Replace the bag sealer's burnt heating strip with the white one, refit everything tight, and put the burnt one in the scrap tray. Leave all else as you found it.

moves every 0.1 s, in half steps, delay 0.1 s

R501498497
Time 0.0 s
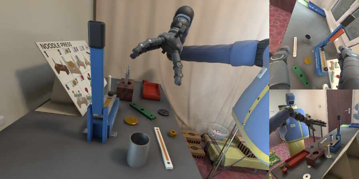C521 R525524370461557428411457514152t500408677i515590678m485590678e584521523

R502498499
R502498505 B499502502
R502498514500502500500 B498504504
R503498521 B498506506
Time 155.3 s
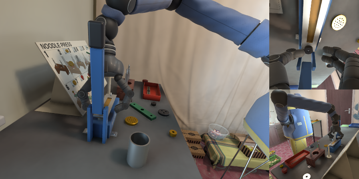C521 R487560347511594469599492510050t500461659i515534660m485534660e547447455

R511498526517500502500t500506499
R520498519516500500500t500507498
R527500515513500501500t500508497
R533502505508500500500t500510497
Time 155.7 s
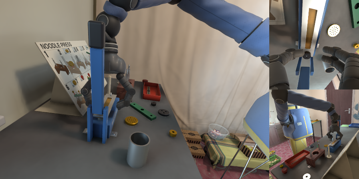C521 R488560352510597478599492508051t500460660i515534660m485533660e548441451

R532500497t500509497
R521498500504498499500
R506498507506498500500
R476498504t500498501
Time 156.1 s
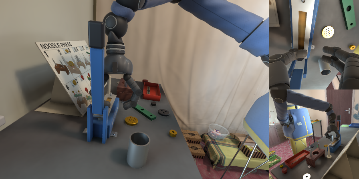C521 R493560353510598482599492508041t500470657i515534660m485534660e549439451

R454498498t500496502
R464498496t500496502
R487498497t500497501
hold
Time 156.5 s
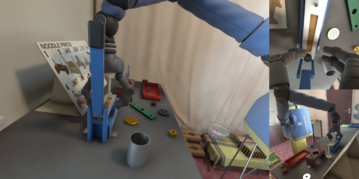C521 R487560353510598483599491508045t500466659i515534660m485534660e547439448

hold
R487498477485500500500
R480500456472500497500
R492502450466500497500e497564551
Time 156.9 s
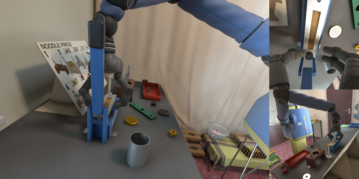C521 R484560349511596474599491509046t500465659i515534660m485534660e546445451

R514500453468500498500
R522496473
R522498496498500501500
R509496510509500502500
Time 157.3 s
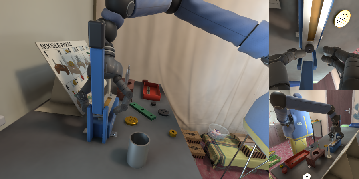C521 R487560343511592462599492510047t500464659i515534660m485534660e547451458

R503498518513500501500
R502498522515502500500
R504500524515502500500t500504499
R508500523515500500500t500505498
